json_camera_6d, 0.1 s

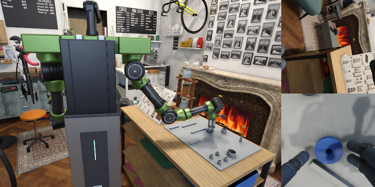R 529 265 1228, -3 95 31, -27 29 -92, 58, tips 0 -38 146, 12 37 146, -12 37 147. L -547 8 1475, 61 18 77, 57 -78 -26, 126, tips 0 75 145, 12 -74 147, -12 -74 147. Base. Camera 657, 2 -95 -31
{"right": {"position": [0.529, 0.265, 1.228], "rotation": [0.963, 0.106, -0.247, -0.268, 0.292, -0.918], "gripper": 0.058, "thumb": [0.000, -0.038, 0.146], "index": [0.012, 0.037, 0.146], "middle": [-0.012, 0.037, 0.147]}, "left": {"position": [-0.547, 0.008, 1.475], "rotation": [-0.559, -0.594, 0.579, 0.566, -0.783, -0.258], "gripper": 0.126, "thumb": [0.000, 0.075, 0.145], "index": [0.012, -0.074, 0.147], "middle": [-0.012, -0.074, 0.147]}, "base": [0.000, 0.000, 0.000]}

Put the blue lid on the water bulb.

{"right": {"position": [0.529, 0.278, 1.232], "rotation": [0.963, 0.107, -0.247, -0.268, 0.291, -0.919], "gripper": 0.050, "thumb": [0.000, -0.033, 0.146], "index": [0.012, 0.032, 0.146], "middle": [-0.012, 0.032, 0.147]}, "left": {"position": [-0.546, 0.007, 1.475], "rotation": [-0.559, -0.595, 0.578, 0.566, -0.783, -0.259], "gripper": 0.126, "thumb": [0.000, 0.075, 0.145], "index": [0.012, -0.074, 0.147], "middle": [-0.012, -0.074, 0.147]}, "base": [0.000, 0.000, 0.000]}
